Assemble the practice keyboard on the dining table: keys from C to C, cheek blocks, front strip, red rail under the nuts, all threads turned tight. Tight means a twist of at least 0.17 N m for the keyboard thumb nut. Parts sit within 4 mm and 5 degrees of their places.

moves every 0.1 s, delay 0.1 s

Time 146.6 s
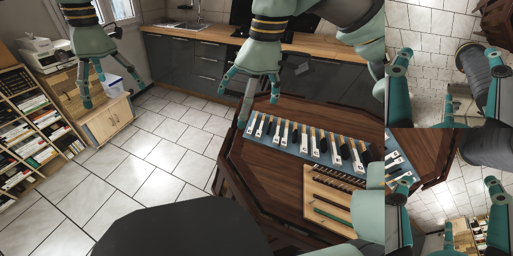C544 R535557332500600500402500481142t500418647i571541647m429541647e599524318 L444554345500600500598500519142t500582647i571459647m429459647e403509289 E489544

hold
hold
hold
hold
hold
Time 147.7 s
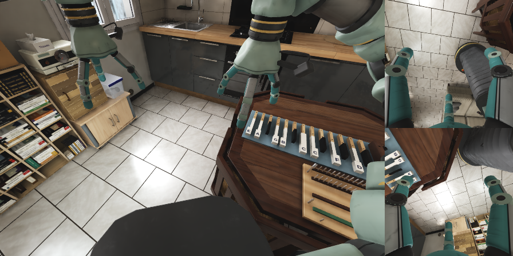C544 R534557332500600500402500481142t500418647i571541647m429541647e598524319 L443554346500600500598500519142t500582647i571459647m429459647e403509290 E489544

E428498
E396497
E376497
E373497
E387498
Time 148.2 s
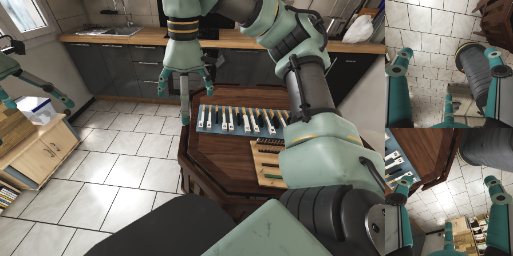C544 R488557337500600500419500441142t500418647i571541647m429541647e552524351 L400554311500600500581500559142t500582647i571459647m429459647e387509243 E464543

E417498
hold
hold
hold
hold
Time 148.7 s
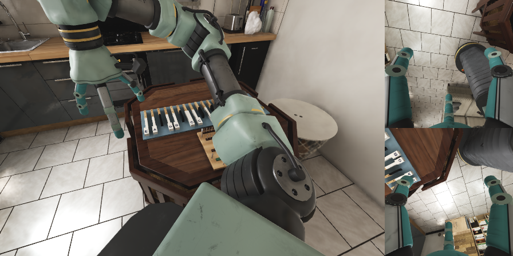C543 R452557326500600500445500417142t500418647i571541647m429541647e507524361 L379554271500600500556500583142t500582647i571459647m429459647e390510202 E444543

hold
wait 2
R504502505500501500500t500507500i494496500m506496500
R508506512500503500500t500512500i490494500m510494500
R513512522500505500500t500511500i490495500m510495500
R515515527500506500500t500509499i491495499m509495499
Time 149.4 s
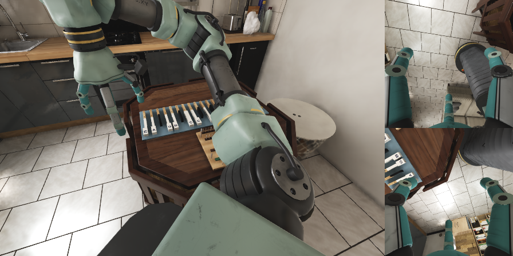C543 R453559328500600500443500418129t500428647i563536647m437536647e508525362 L378554270500600500555500583142t500582647i571459647m429459647e390510202 E444543

R517517531500506500500t500506500i491495500m509495500
R517517532500506500500t500505500i491494500m509494500
R518518532501507500500t500505500i490494500m510494500
R518517531501507500500t500507500i490494500m510494500
R518517531501507500500t500508500i490494500m510494500
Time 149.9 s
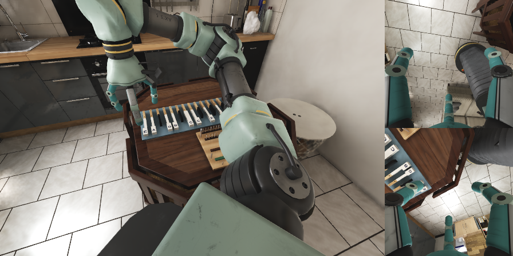C543 R461567343500600500435500424100t500438647i548528647m452528647e521531365 L378554270500600500555500583142t500582647i571459647m429459647e390510202 E444543

R517517531500506500500t500508500i490494500m510494500
R517517531500506500500t500508500i490494500m510494500
R517517531500507500500t500508500i489494500m511494500
R517517531501507500500t500508500i489494500m511494500
R517517531501507500500t500511500i489494500m511494500
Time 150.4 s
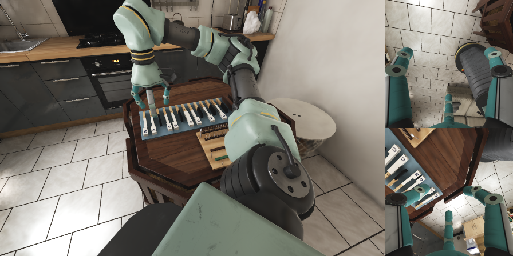C543 R468576358500600499427500431068t500451647i533519647m467519647e533538367 L378554270500600500555500583142t500582647i571459647m429459647e390510202 E444543

R517517531501506500500t500512500i489494500m511494500
R517517531500507500500t500512500i490494500m510494500
R517517531500507500500t500513500i495497500m505497500
R517517532501507500500t500513500i496498500m504498500
R518517532501506500500t500507500i498499499m502499499
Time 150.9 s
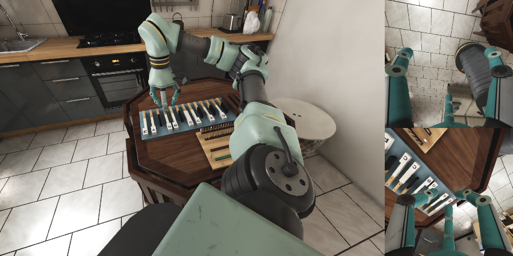C543 R476584373500600499420500439035t500470647i520512647m480512647e543543367 L378554270500600500555500583142t500582647i571459647m429459647e389510202 E444543

R517517531501506500500t500507497i489493495m511493495
R517517531500507500500t500504500i499500500m501500500
R517517531500507500500t500506498i494496497m506496497
R517517531501507500500t500512495i488493493m512493493
R517517531501506500500t500500501i504502502m496502502
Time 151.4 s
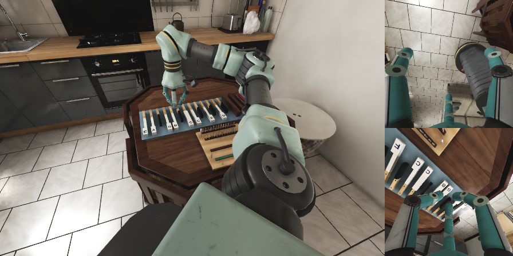C543 R483593388500600499415500448017t500480645i513507644m487507644e548547366 L378554270500600500555500583142t500582647i571459647m429459647e389510202 E444543

R517517531501507500500i508505504m492505504
R518516532500507500500
R517516531501507500500
R517516531501506500500
R517517531501506500500
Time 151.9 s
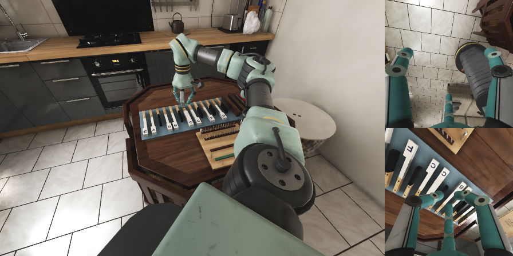C543 R491601403500600500410500457025t500479647i518510647m482510647e550550366 L378554270500600500555500583142t500582647i571459647m429459647e389510201 E444543

R517517531500507500500
R516519530500507500500
R515522528501506500500
R513527522501504500500
R510530516501503500500
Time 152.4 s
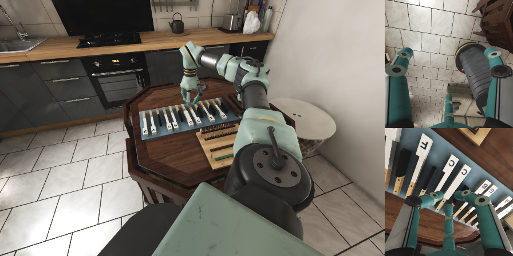C543 R498611417500600499406500467026t500479647i518510647m482510647e548553366 L378554270500600500555500583142t500582647i571459647m429459647e389510201 E444543

R506529509501502500500
R503524504
R501514500
R500506499
hold
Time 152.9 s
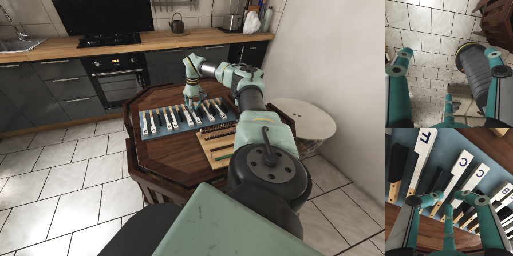C543 R500623421500600500405500469026t500479647i518510647m482510647e545558367 L378554270500600500555500583142t500582647i571459647m429459647e389510201 E444543

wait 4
R501497498
R501496497
hold
hold
hold
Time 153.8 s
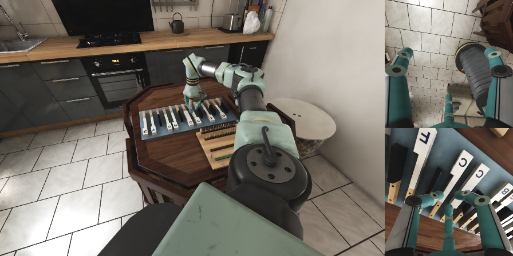C543 R500622421500600500405500469026t500479647i518510647m482510647e546558367 L378554270500600500555500583142t500582647i571459647m429459647e389510201 E444543

R501502498500501500500
R501507497
R501513496
R501517497
R501516498
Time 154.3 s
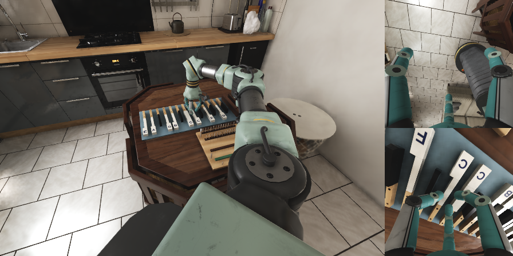C543 R500626420500600500405500469026t500479647i518510647m482510647e546559366 L378554270500600500555500583142t500582647i571459647m429459647e389510201 E444543

R501513498
hold
hold
hold
Rt500505500i496498500m504498500
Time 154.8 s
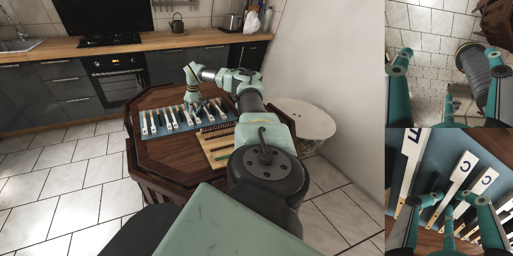C543 R500631420500600500405500469026t500479647i518510647m482510647e546561366 L378554270500600500555500583142t500582647i571459647m429459647e389510201 E444543

hold
Rt500505500i496497500m505497500
Rt500500499i498498500m505497500
Rt500500499i500499499m505496499
Rm505496499
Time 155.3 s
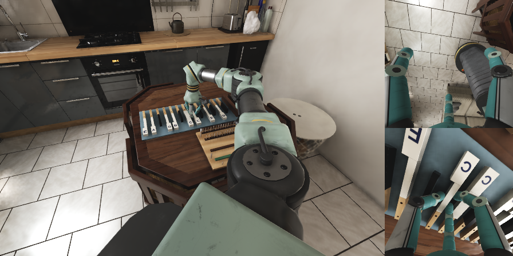C543 R500630420500600500405500469018t500482647i515509647m487509647e546561366 L378554270500600500555500583142t500582647i571459647m429459647e389510201 E444543

Rt500505498i496497498m503498498
Rt500510497i491494496m506496496
Rt500513495i487492494m510493494
Ri490493495m509492494
Ri494493496m507491495
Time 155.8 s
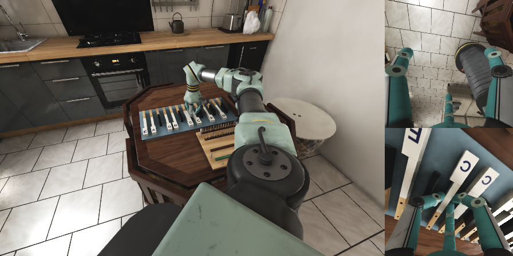C543 R500631420500600500405500469010t500483647i508508645m492508645e546561366 L378554270500600500555500583142t500582647i571459647m429459647e389510201 E444543

Rt500510495i497493497m504491496
Ri497492497
hold
Rt500511495i498492497m503491496
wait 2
R500496499m502491497
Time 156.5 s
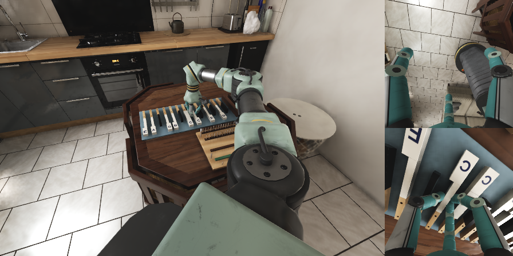C543 R500631420500600500405500469009t500483647i508507644m493507645e546561366 L378554270500600500555500583142t500582647i571459647m429459647e389510201 E444543

R500493499i499492498
R501486498
R502478495t500512494m501490497
R504465487
R507456476i500491497m500491497
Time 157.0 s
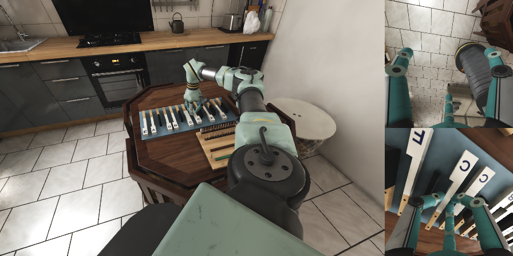C543 R501627420500600500405500469009t500482647i508506645m492506645e547559366 L378554270500600500555500583142t500582647i571459647m429459647e389510201 E444543

R512460460500500499500t500511495i493495495m508494495
R516472447500500498500
R518486438500500497500
R519494435
R519498434500500498500
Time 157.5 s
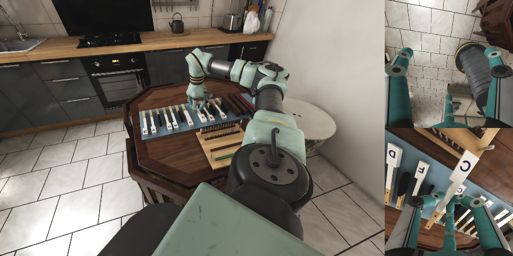C543 R506613402502600501405502469008t500482647i507507644m494507644e563555361 L378554270500600500555500583142t500582647i571459647m429459647e389510201 E444543

R519499434500500498500
R519499434500501498500
R519500436500501498500e527501482
R518502441500500498500e523502485
R515506449500500498500t500511495i495493496m506493495e517504488 Le500502503
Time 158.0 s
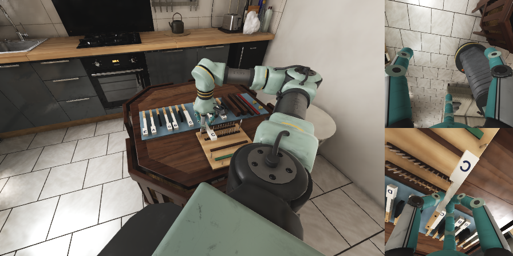C543 R515612373505600503405506470008t500482647i507507644m494507644e580553352 L378554270500600500555500583142t500582647i571459647m429459647e389510202 E444543

R510512465
R505516481
R502514493
R500508498
R500503499
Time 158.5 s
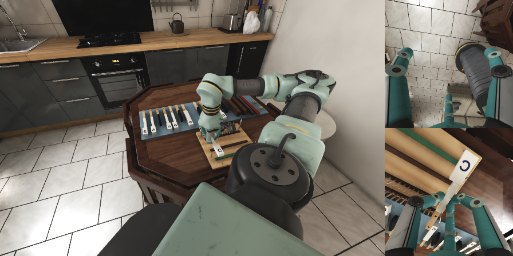C543 R519618359507600503405507470008t500482647i507507644m494507644e585554348 L378554270500600500555500583142t500582647i571459647m429459647e389510202 E444543

hold
hold
hold
Rm505492496
hold
hold
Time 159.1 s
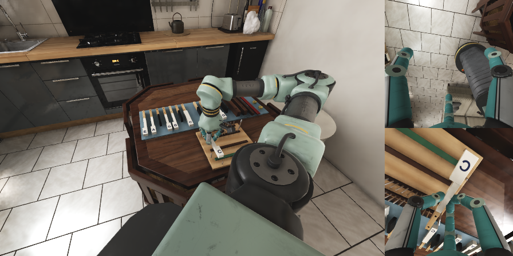C543 R519619359507600503405507470008t500482647i507507644m494507644e585554348 L378554270500600500555500583142t500582647i571459647m429459647e389510202 E444543

R500500499500500499500
R500502499500500498500
R500504499
R501505500
R501505499
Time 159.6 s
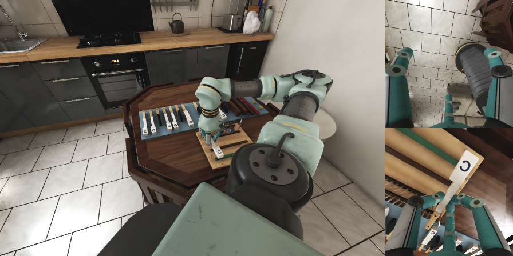C543 R519620359508600502405509470008t500482647i507507644m494507644e584554349 L378554270500600500555500583142t500582647i571459647m429459647e389510202 E444543

R501506499
R500506498
R500506499
R500507499
R500508499
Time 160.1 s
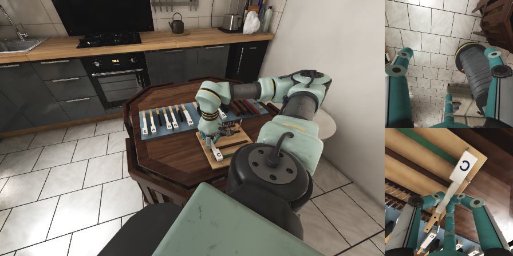C543 R519623360509600502405509470008t500482647i507507644m494507644e584554349 L378554270500600500555500583142t500582647i571459647m429459647e389510202 E444543

R500508498
R500506498t500509497i497495498m504494497
R500503498t500503499i499498499m501498499
Rt500499500i501500500m499500500
Rt500498499i502501500m498501500
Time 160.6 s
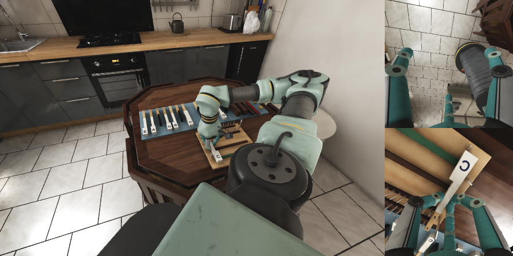C543 R519627359508600502405509470009t500482647i507507644m493507645e583555350 L378554270500600500555500583142t500582647i571459647m429459647e389510202 E444543

Rt500497499i503502500m497502500
Rt500497500i504502500m497502500
hold
Rt500501500i505502501m494502501
Rt500501500i506501502m493502502
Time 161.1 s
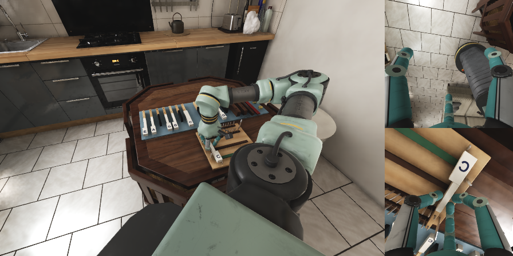C543 R519627359508600502405509470018t500478647i511509644m490509645e583555350 L378554270500600500555500583142t500582647i571459647m429459647e389510202 E444543

hold
Ri504501502m496501501
hold
hold
R500490499i501500500
R500482500i501500500
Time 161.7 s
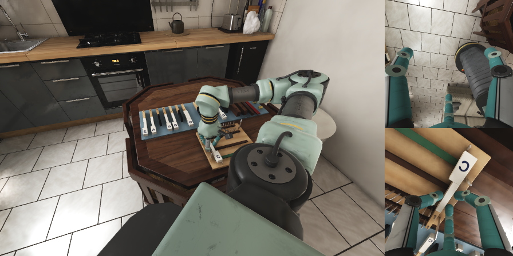C543 R519627359508600502405509470026t500479647i517511646m482511646e583555350 L378554270500600500555500583142t500582647i571459647m429459647e389510202 E444543

R502476507
R505478517
R509485535499500501500
R513493550499500502500
R516498560
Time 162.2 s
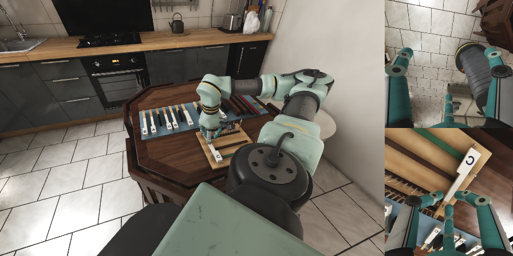C543 R521619366508600502405508470026t500478647i518511646m482511646e584554349 L378554270500600500555500583142t500582647i571459647m429459647e389510202 E444543

R517499563500500502500
R517498563500500502500
R517498564
R517499563501499502500
R517499563501499502500
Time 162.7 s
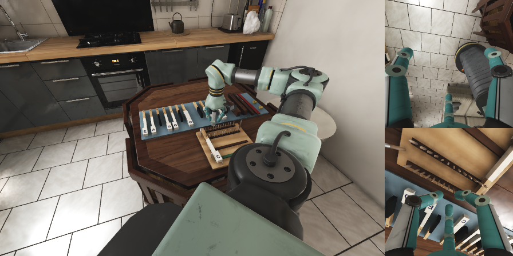C543 R528619394505600500405504470026t500478647i518511646m482511646e581553351 L378554270500600500555500583142t500582647i571459647m429459647e389510202 E444543

R517499563500499503500
R516498563e459504523
R515498557501500502500e453502524 Le500499502
R512498549501500501500
R509502533
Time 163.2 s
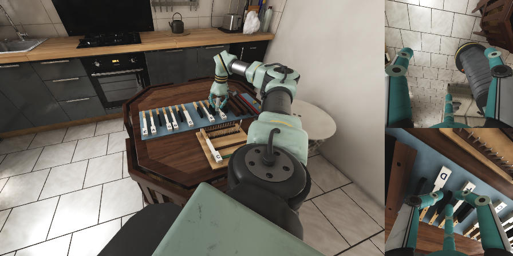C543 R535620423501600499405500469026t500478647i518511646m482511646e566556360 L378554270500600500555500583142t500582647i571459647m429459647e389510201 E444543

R505506517
R502507505
R501504500
hold
R500499498
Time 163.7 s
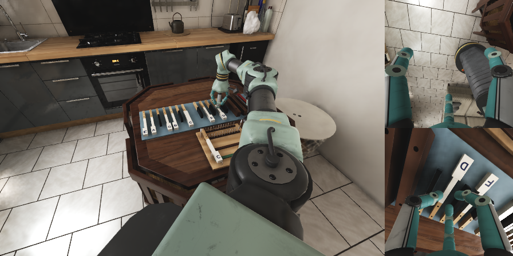C543 R537622432500600499405500469026t500478647i518511646m482511646e555557364 L378554270500600500555500583142t500582647i571459647m429459647e389510201 E444543

hold
hold
hold
R500502499
R499507499
R498513499501500501500
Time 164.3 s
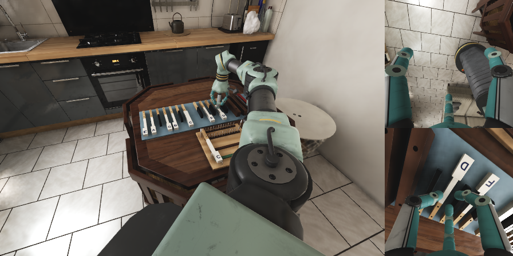C543 R537623432500600500405500469026t500478647i518511646m482511646e555557364 L378554270500600500555500583142t500582647i571459647m429459647e389510201 E444543

R499517499
R500516498
R500512498
R500505498
hold
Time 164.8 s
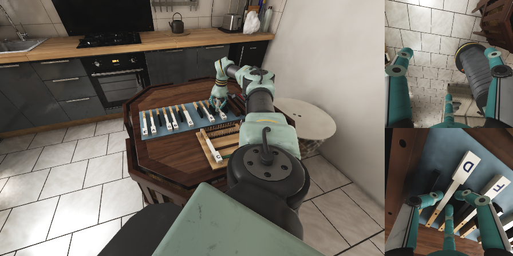C543 R536630432500600500405500469026t500478647i518511646m482511646e554559364 L378554270500600500555500583142t500582647i571459647m429459647e389510201 E444543

hold
Rt500505500i497498500m503498500
Rt500506500i496498500m504497500
Rt500506500i496498500
Rt500501499i498499500m504497500
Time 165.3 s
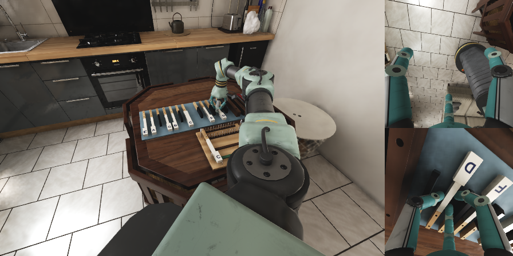C543 R536631432500600500405500469021t500482647i516510647m484510647e554560364 L378554270500600500555500583142t500582647i571459647m429459647e389510201 E444543

Rt500500499i501500500m504497500
Rt500506498i496497498m504497498
Rt500511496i491494495m507495495
Rt500513494i488492493m510493493
Ri491492495
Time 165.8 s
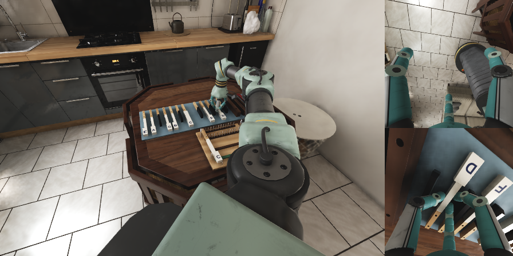C543 R536631432500600500405500469015t500484647i513509646m488509646e554560364 L378554270500600500555500583142t500582647i571459647m429459647e389510201 E444543

Rt500511495i492493495m508493495
Ri494493496
hold
hold
R500496498
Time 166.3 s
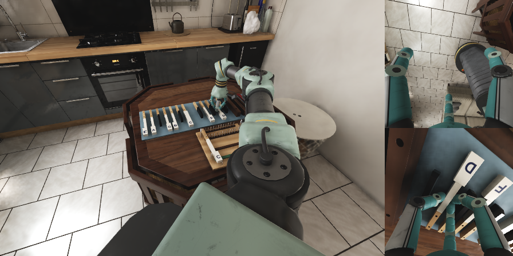C543 R536631432500600500405500469010t500484647i508509644m493509644e554560364 L378554270500600500555500583142t500582647i571459647m429459647e389510201 E444543

R500493498
R500487498
R500480496
R499471487
R497465477500500499500
